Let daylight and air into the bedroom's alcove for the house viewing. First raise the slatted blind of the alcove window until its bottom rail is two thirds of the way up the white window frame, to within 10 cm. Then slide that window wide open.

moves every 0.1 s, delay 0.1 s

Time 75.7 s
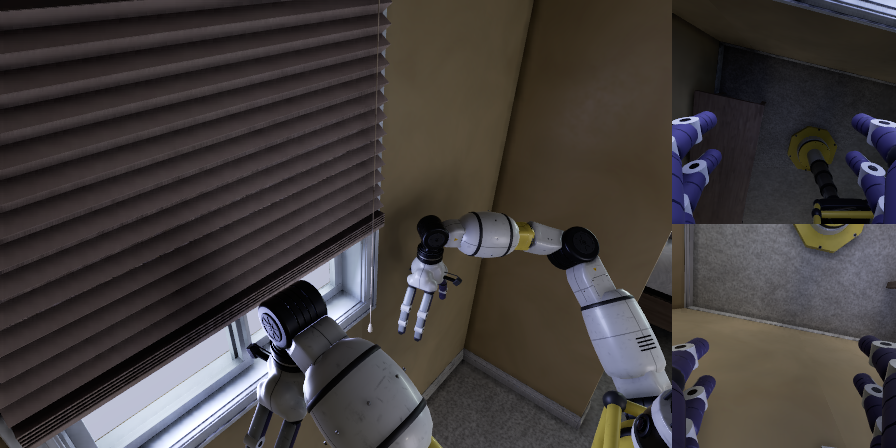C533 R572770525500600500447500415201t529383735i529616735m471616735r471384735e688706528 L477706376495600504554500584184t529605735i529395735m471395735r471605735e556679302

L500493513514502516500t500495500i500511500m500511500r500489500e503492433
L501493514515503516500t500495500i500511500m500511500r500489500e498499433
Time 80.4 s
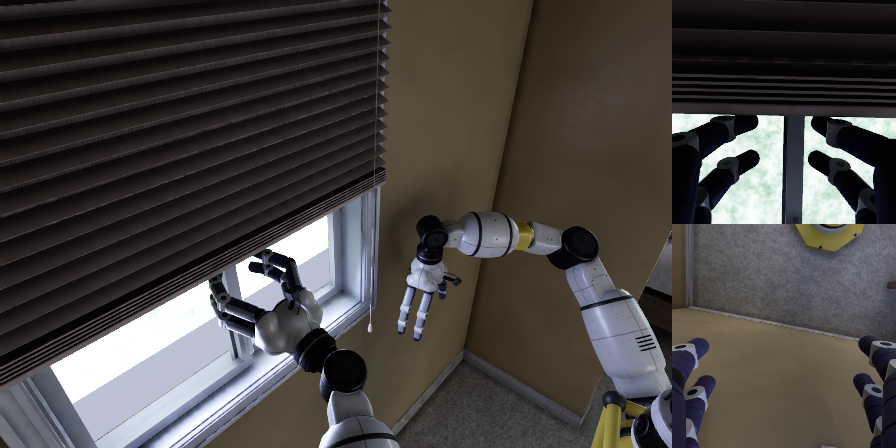C533 R572770525500600500447500415201t529383735i529616735m471616735r471384735e688706528 L442647436431475568570499571071t529549734i529452734m471452734r471549734e528702269

L500430500504500505500i500498502
L501432500504499504500
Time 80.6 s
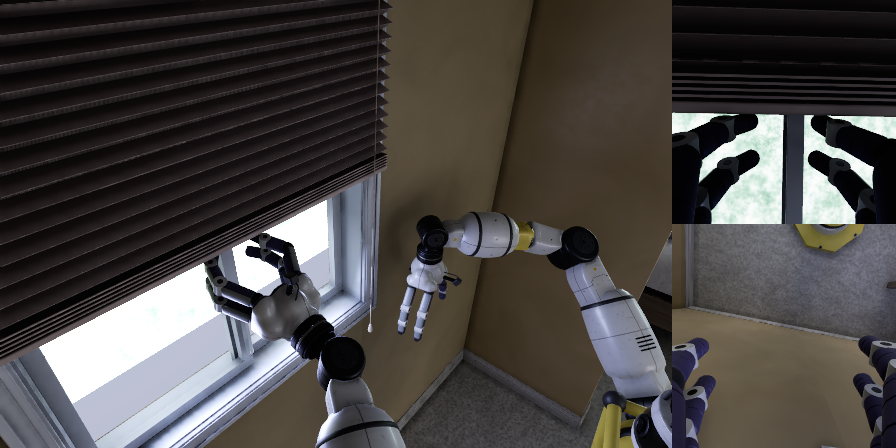C533 R572770525500600500447500415201t529383735i529616735m471616735r471384735e688706528 L442636436432471568571500571071t529549735i529452734m471452734r471549734e531699273

L501433499504499503500
L502441499e521478523
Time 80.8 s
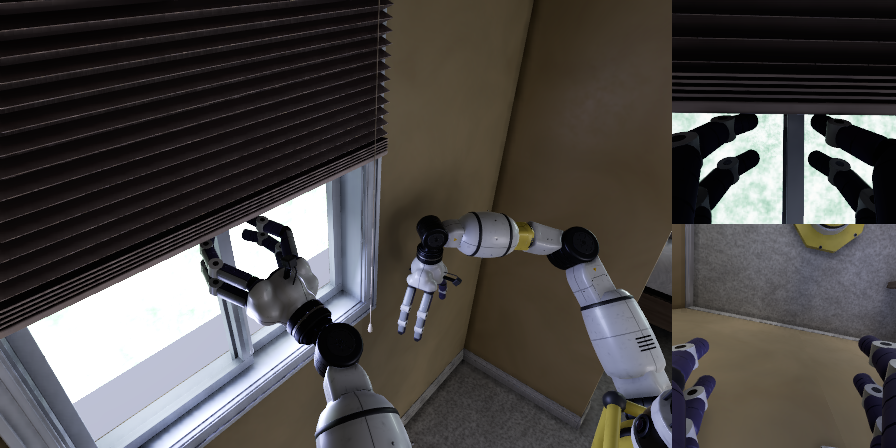C533 R572770525500600500447500415201t529383735i529616735m471616735r471384735e688706528 L441625437433469567571500571071t529549735i529452735m471452734r471549734e533696277

L502451498e521479520
L503466498i500497501
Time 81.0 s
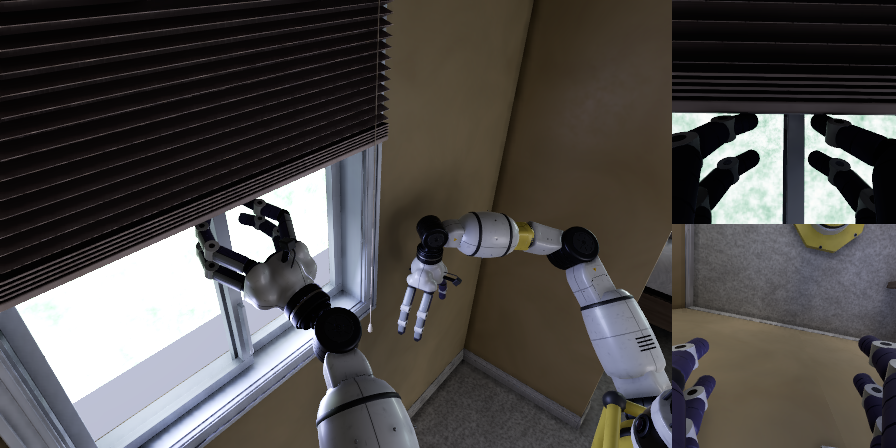C533 R572770525500600500447500415201t529383735i529616735m471616735r471384735e688706528 L441615437433467567570500571071t530548735i529452735m471452734r471549734e537692281

L503479498
hold
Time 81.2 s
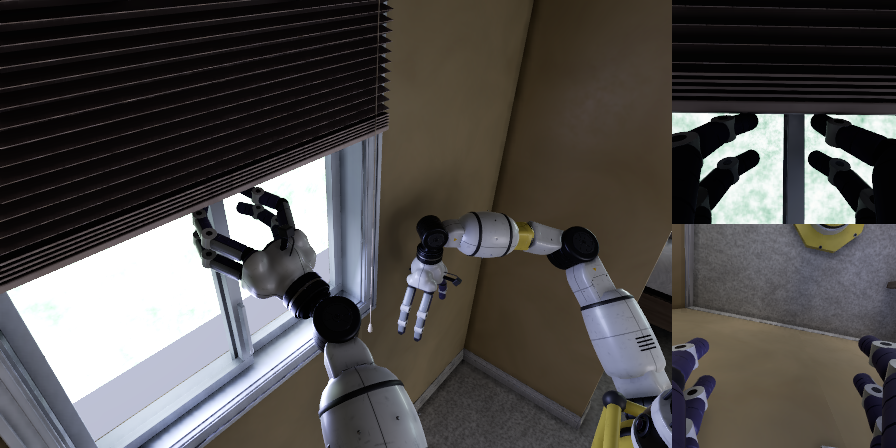C533 R572770525500600500447500415201t529383735i529616735m471616735r471384735e688706528 L441609437433467566570500571071t530548735i529452735m471452734r471549734e540689284

hold
hold
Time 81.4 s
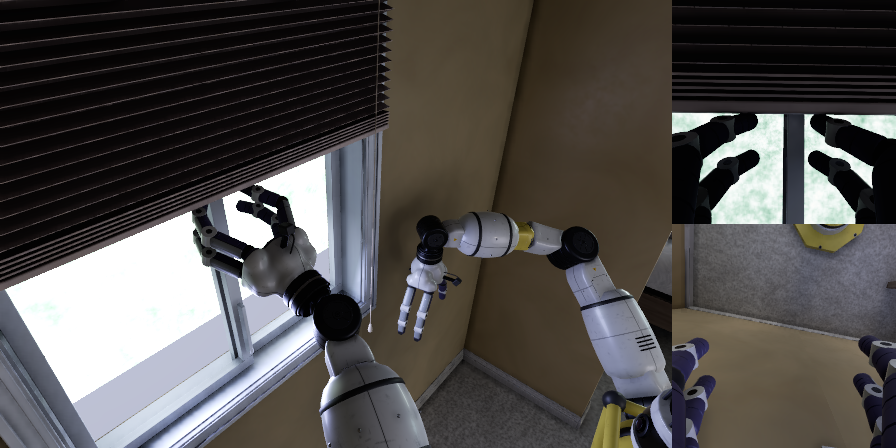C533 R572770525500600500447500415201t529383735i529616735m471616735r471384735e689706528 L441609437433467566570500571071t530548735i529451735m471452734r471549734e540689284

hold
hold
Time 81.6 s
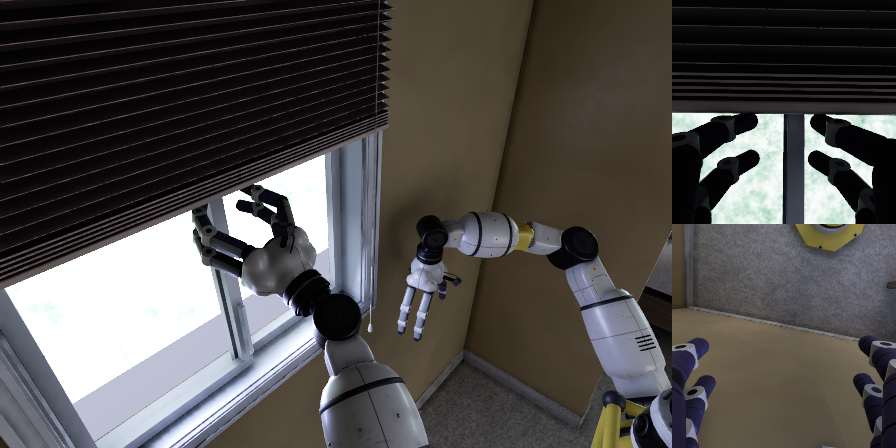C533 R572770525500600500447500415201t529383735i529616735m471616735r471384735e689706528 L441608437433467566570500571071t530548735i529451735m471452734r471549734e540689284

L501510497t502501500
L500530496t501494500i500505500m500506500r500494500
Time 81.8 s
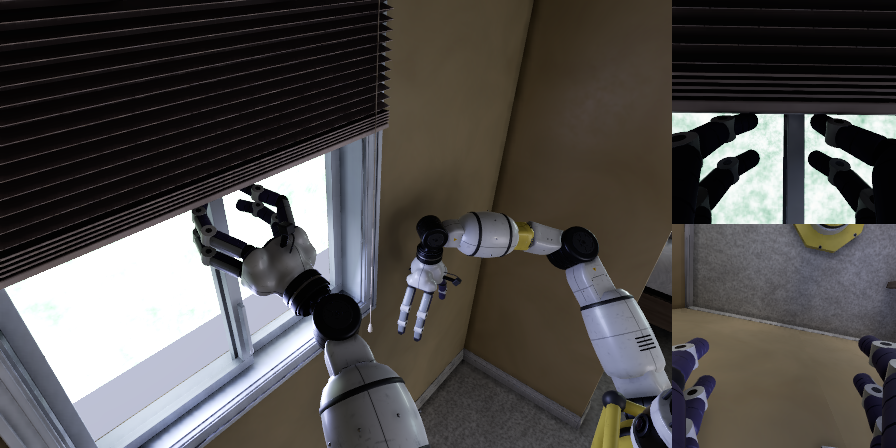C533 R572770525500600500447500415201t529383735i529616735m471616735r471384735e689706528 L441608437433467566570500571071t530548735i529451735m471452734r471549734e540689284

L495549495499502499500t500488500i500513499m500512500r500488500e478523476
L486561499496504497500t499487500i500514499m500512500r500488500e481522475
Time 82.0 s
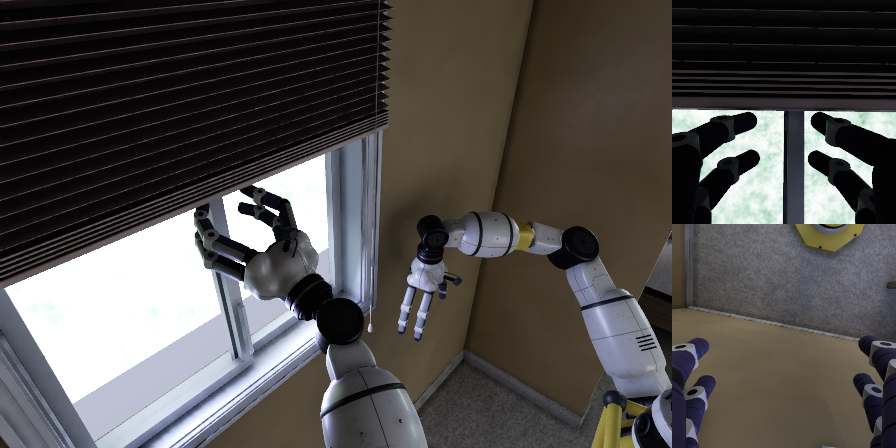C533 R573770525500600500447500415201t529383735i529616735m471616735r471384735e688706528 L442611435433466565570500572071t531547735i529451735m471453734r471547734e537691281

L484561499495506496500t499487500i500513500m500512500r500488500e485519475
L486561498494507495500t499487500i500512500m500512500r500488500
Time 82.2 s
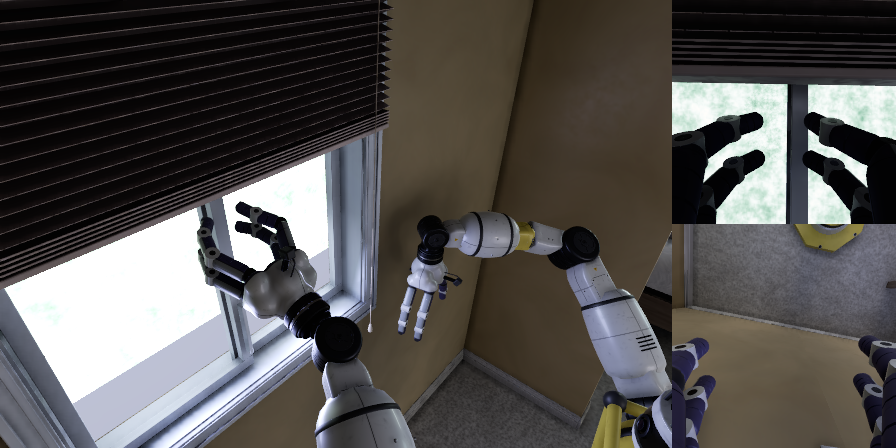C533 R572770525500600500447500415201t529383735i529616735m471616735r471384735e689706528 L440622434433468567571500570050t530537735i529461735m471462734r471539734e533696275

L485559495493507494500t499487500i500512500m500512500r500488500
L484560496492507494500t500494500i500512500m500512500r500488500
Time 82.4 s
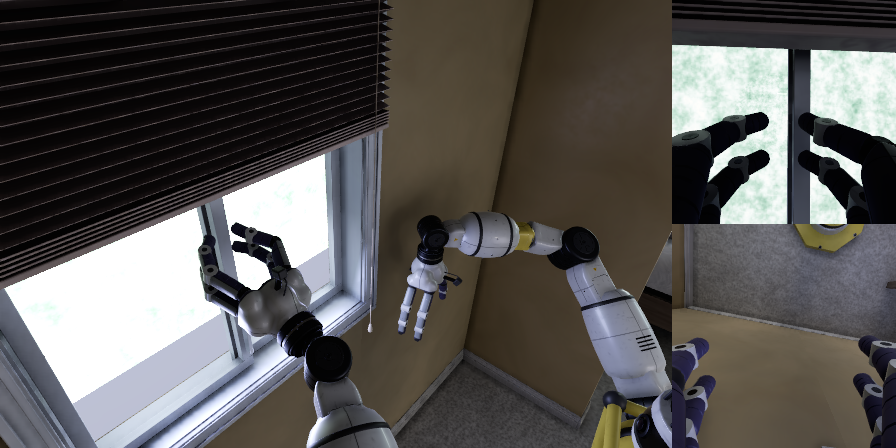C533 R573770525500600500447500415201t529383735i529616735m471616735r471384735e689707528 L438634433436472571574501567035t530529735i529468735m471469734r471532735e530700270

L485560496492506494500t500495500i500506500m500505500r500495500e499504480
L485558496493506494500i500505500m500505500r500495500e503500483
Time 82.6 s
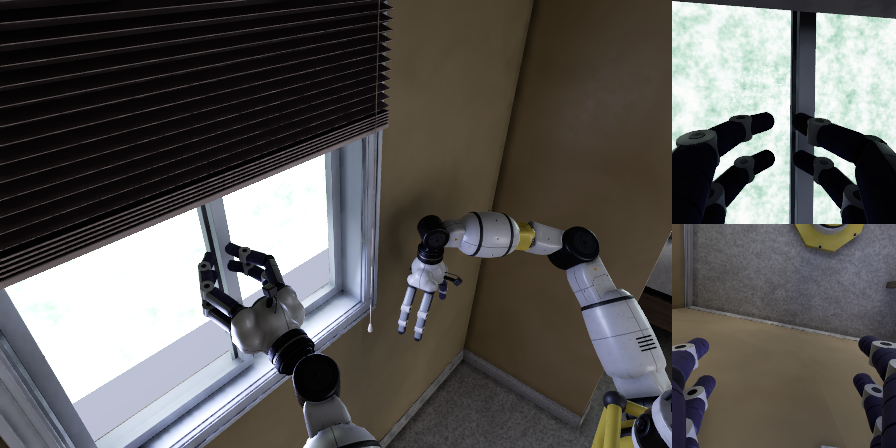C533 R572770525500600500447500415201t529383735i529616735m471616735r471384735e689706528 L435646432438477575577501564021t529522735i529476735m471476735r471524735e529703265

L486555495493506494500t500490496i500512495m500512495r500488495e507495485
L486557495493506494500t500495500i500505500m500504500r500496500e510491489
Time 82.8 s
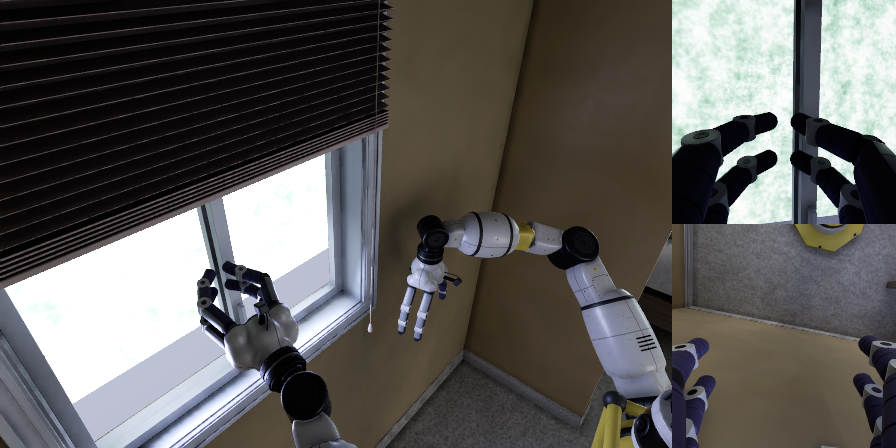C533 R572770525500600500447500415201t529383735i529616735m471616735r471384735e689706528 L432657432440482578580501561016t529520735i529479735m471479735r471522735e528704262

L486554496493506494500t500497501i500503501m500502501r500498501e514485494
L487556499493506495500t500499501i500500502m500500502r500500502e515481501
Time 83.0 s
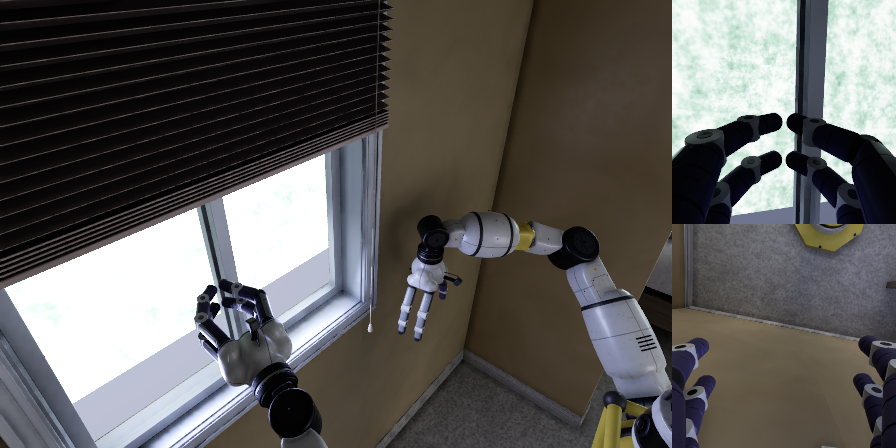C533 R572770525500600500447500415201t529383735i529616735m471616735r471384735e689706528 L429669431443488581582500557003t529514733i529486732m471486732r471515732e528705259

L488553504494505496500t500496501i500504501m500503501r500497501e506491505
L490552510495503497500t500495500i500505500m500504500r500496500e493506507
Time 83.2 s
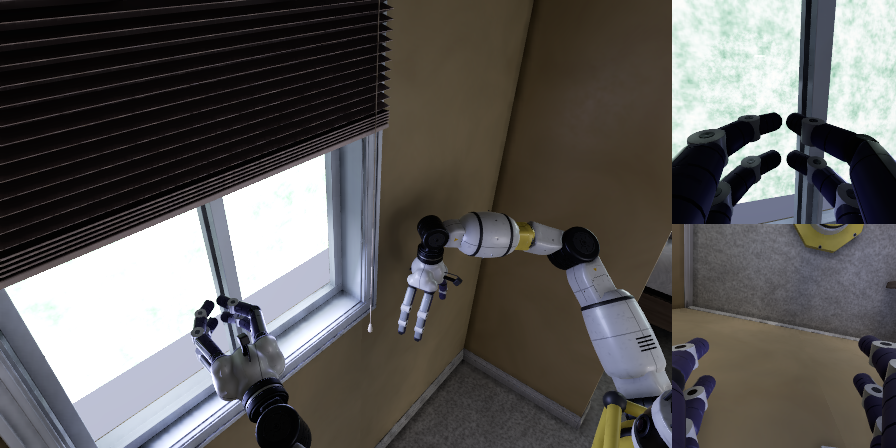C533 R572770525500600500447500415201t529383735i529616735m471616735r471384735e689706528 L426680430447493584585500553004t529514734i529485735m471484734r471516734e529704258

L490548515496501497500t500496500i500505500m500505500r500495500e486515510
L495542520497501498500t500499499i500502499m500501499r500499499e483520512
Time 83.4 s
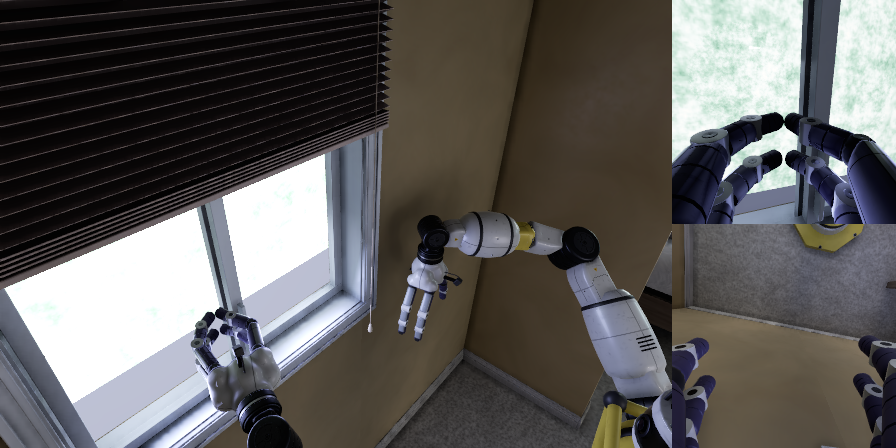C533 R572770525500600500447500415201t529383735i529616735m471616735r471384735e689706528 L424691431449496586586500551000t529511735i529487735m471487735r471514735e527706259

L504529524498500499500t500496498i500506497m500504498r500496498e484522512
L513519526e485521512
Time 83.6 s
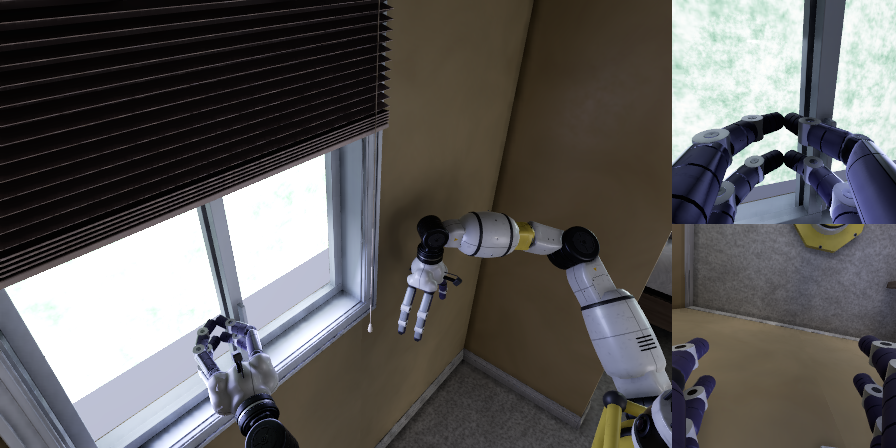C533 R572770525500600500447500415201t529383735i529616735m471616735r471384735e688706528 L423700436449499586586500551000t529511735i529488735m471488735r471512735e523710261

L518508524e489515511
L521501522t500496499i500505498r500497499e492510510
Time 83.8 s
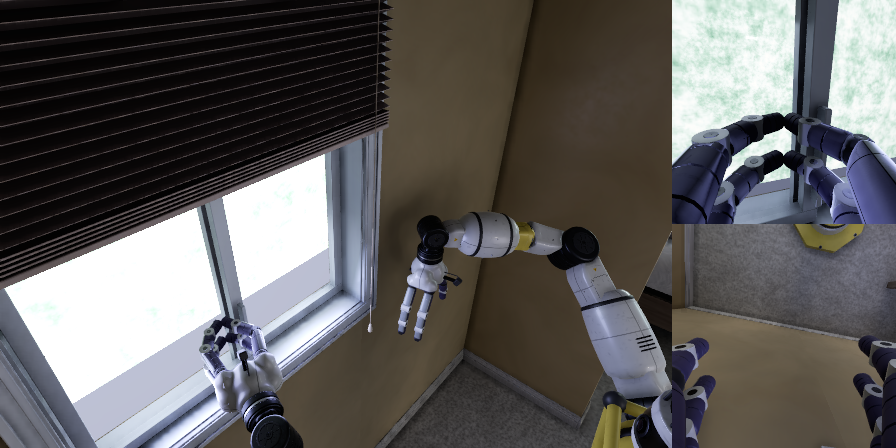C533 R572770525500600500447500415201t529383735i529616735m471616735r471384735e688706528 L425705441449500586586500551000t529511734i529489735m471489734r471512734e520715263

L524499524500501500500m500503499e495506512
L528499529500502500500
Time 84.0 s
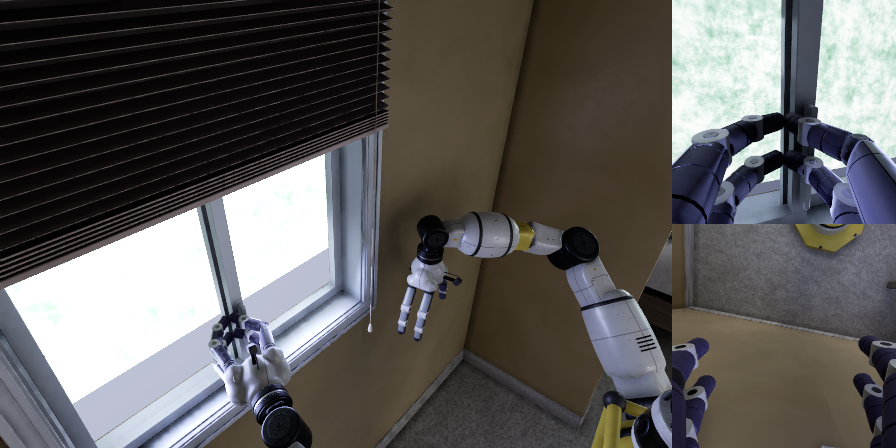C533 R572770525500600500447500415201t529383735i529616735m471616735r471384735e688706528 L429705445449500586586500551000t529510735i529489735m471489734r471510733e519717265

L537500539500505500500t500494497i500512495m500513495r500498499
R501500502 L545499548500506500500t500486493i500527487m500528487r500485493
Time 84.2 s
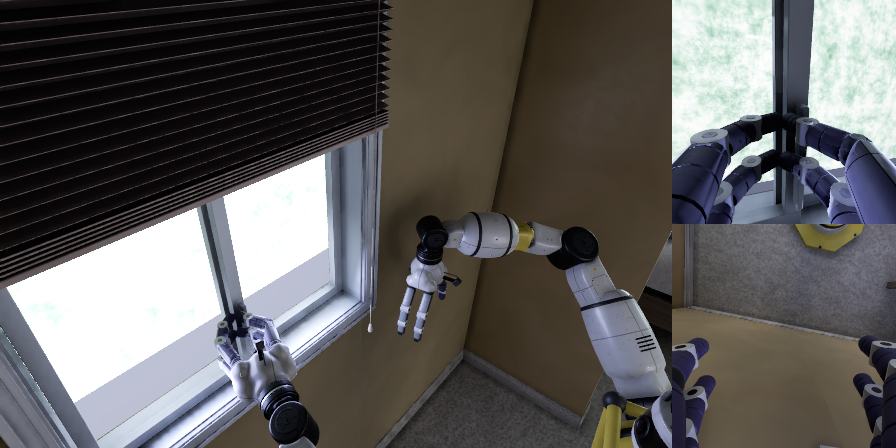C533 R572770524500600500447500415201t529383735i529616735m471616735r471384735e688707528 L432705448448500586586500552000t529507734i529486735m471484736r471504731e518718267

L548499551500506500500t500478488i500541479m500541479r500474486e496503530
L546499550501506501500t500478488i500542478m500542478r500473485e497502531
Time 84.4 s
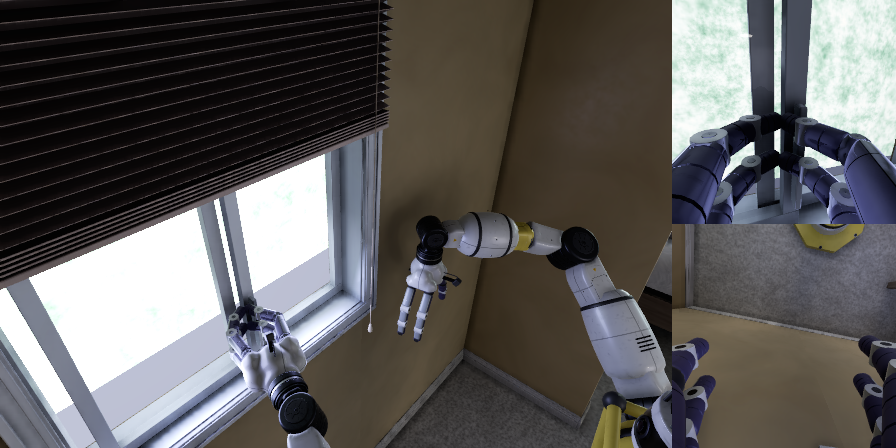C533 R572770525500600500447500415201t529383735i529616735m471616735r471384735e688706528 L440705456451501587587500549000t529506733i529486735m471484735r471503730e518718271

R501501500 L545500548501506501500e498501532
L544499547500506500500e500501532
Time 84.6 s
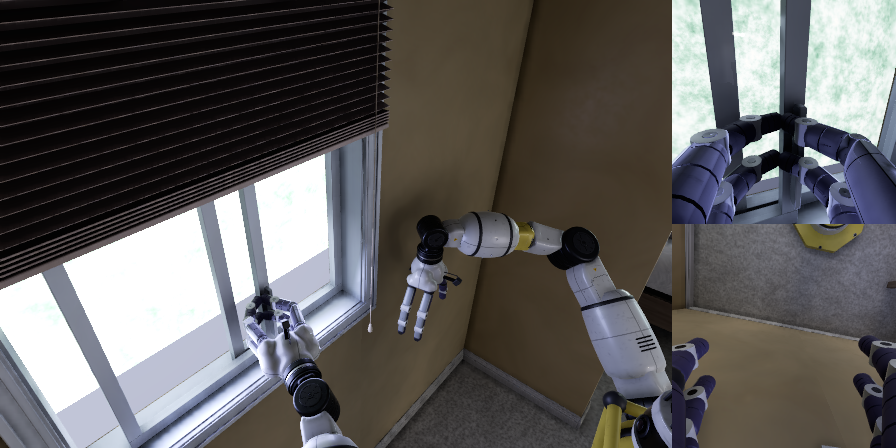C533 R572770525500600500446500416201t529383735i529616735m471616735r471384735e688706528 L449705465455501589589500545000t529505733i529487735m471485735r471503730e517718277

R501501501 L544499547500507500500e501501533
L545499548501507501500e502501534
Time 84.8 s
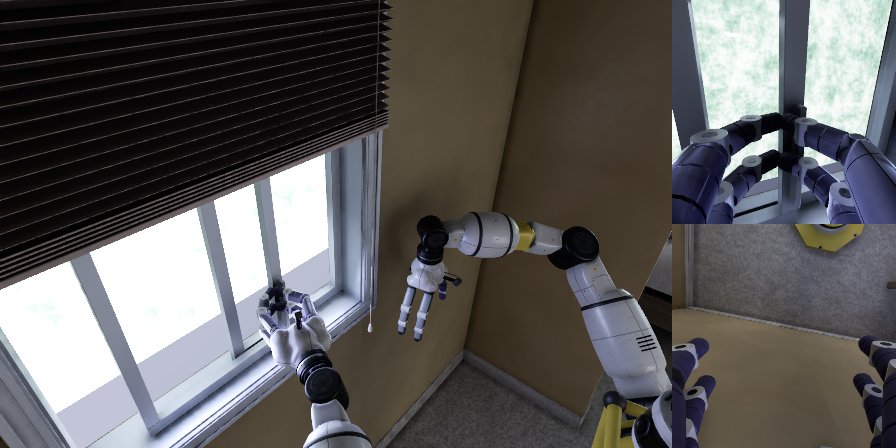C533 R572770525500600500447500415201t529383735i529616735m471616735r471384735e688706528 L456705473457501590590499543000t529505733i529487735m471485735r471503730e517718283

L545500548501506501500e502501535
R500500501 L546499548500506501500e503502537
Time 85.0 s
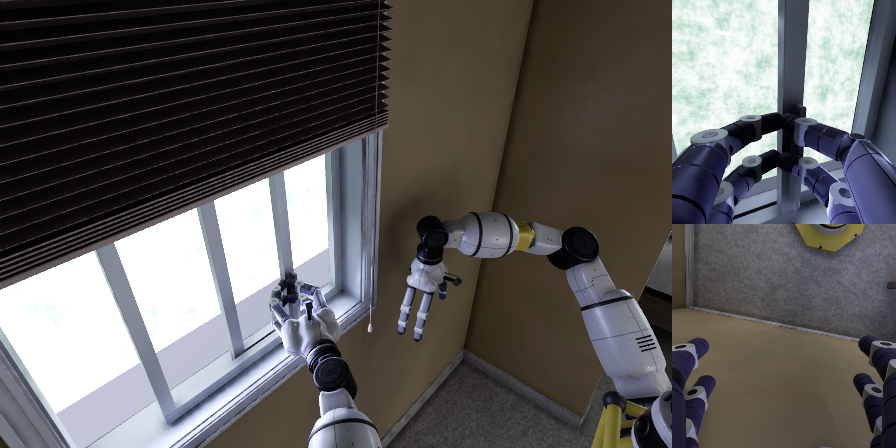C533 R572770525500600500447500415201t529383735i529616735m471616735r471384735e688706528 L464705482461500592592499539000t529505733i529487735m471485735r471503730e518717289

L547499548500507501500e505501537
L547500548500507501500e507501538
